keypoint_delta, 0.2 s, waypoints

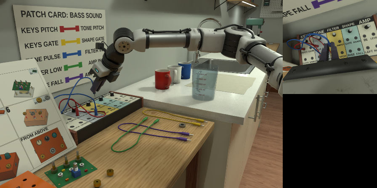R -171 237 825, -51 80 32, 53 0 85, 9. Base. Camera 342, 0 30 95, 100 0 0

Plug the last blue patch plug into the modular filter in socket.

R496550508486482516476482501 B500500500
